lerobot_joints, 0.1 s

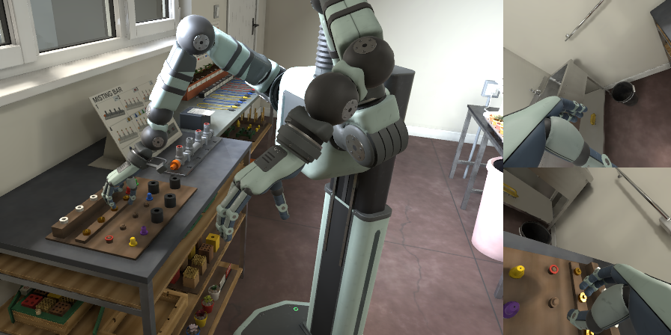R joints 126 -9 -12 112 -14 25 3, 530 -208 87, 4 0 -100, 100 3 4, 31, tips 13 18 104, 20 61 105, 5 61 105, -8 34 55. L joints 160 -14 -62 125 -56 -16 -18, 407 353 344, 0 0 -100, -100 0 0, 81, tips 13 10 103, 18 -89 104, 3 -89 105, -11 -90 102. Torso joints 710. Base. Camera 631 789 662, -40 -81 -43, -91 42 5
{"right_j1.pos": 126.1, "right_j2.pos": -9.3, "right_j3.pos": -11.8, "right_j4.pos": 112.4, "right_j5.pos": -13.8, "right_j6.pos": 25.1, "right_j7.pos": 2.7, "right_grip.pos": 39, "right_thumb_x.pos": 12.7, "right_thumb_y.pos": 17.5, "right_thumb_z.pos": 104.3, "right_index_x.pos": 20.2, "right_index_y.pos": 61.4, "right_index_z.pos": 105.2, "right_middle_x.pos": 5.3, "right_middle_y.pos": 61.3, "right_middle_z.pos": 105.4, "right_ring_x.pos": -8.3, "right_ring_y.pos": 34.0, "right_ring_z.pos": 55.3, "left_j1.pos": 160.3, "left_j2.pos": -14.1, "left_j3.pos": -61.7, "left_j4.pos": 125.2, "left_j5.pos": -56.3, "left_j6.pos": -15.8, "left_j7.pos": -17.7, "left_grip.pos": 100, "left_thumb_x.pos": 12.6, "left_thumb_y.pos": 10.3, "left_thumb_z.pos": 103.3, "left_index_x.pos": 17.8, "left_index_y.pos": -89.0, "left_index_z.pos": 104.3, "left_middle_x.pos": 3.4, "left_middle_y.pos": -89.5, "left_middle_z.pos": 105.3, "left_ring_x.pos": -10.6, "left_ring_y.pos": -90.1, "left_ring_z.pos": 102.1, "t1.pos": 709.7, "forward.pos": 0.0, "left.pos": 0.0, "turn_left.pos": 0.0}

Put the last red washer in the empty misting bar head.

{"right_j1.pos": 123.3, "right_j2.pos": -10.6, "right_j3.pos": -7.8, "right_j4.pos": 104.9, "right_j5.pos": -10.8, "right_j6.pos": 21.4, "right_j7.pos": 2.8, "right_grip.pos": 39, "right_thumb_x.pos": 12.6, "right_thumb_y.pos": 17.7, "right_thumb_z.pos": 104.3, "right_index_x.pos": 20.2, "right_index_y.pos": 61.7, "right_index_z.pos": 105.1, "right_middle_x.pos": 5.3, "right_middle_y.pos": 61.3, "right_middle_z.pos": 105.6, "right_ring_x.pos": -8.2, "right_ring_y.pos": 34.0, "right_ring_z.pos": 54.8, "left_j1.pos": 160.1, "left_j2.pos": -14.1, "left_j3.pos": -61.6, "left_j4.pos": 125.4, "left_j5.pos": -56.2, "left_j6.pos": -15.6, "left_j7.pos": -17.9, "left_grip.pos": 100, "left_thumb_x.pos": 12.6, "left_thumb_y.pos": 10.3, "left_thumb_z.pos": 103.3, "left_index_x.pos": 17.8, "left_index_y.pos": -89.0, "left_index_z.pos": 104.3, "left_middle_x.pos": 3.4, "left_middle_y.pos": -89.5, "left_middle_z.pos": 105.3, "left_ring_x.pos": -10.6, "left_ring_y.pos": -90.1, "left_ring_z.pos": 102.1, "t1.pos": 710.7, "forward.pos": 0.0, "left.pos": 0.0, "turn_left.pos": 0.0}
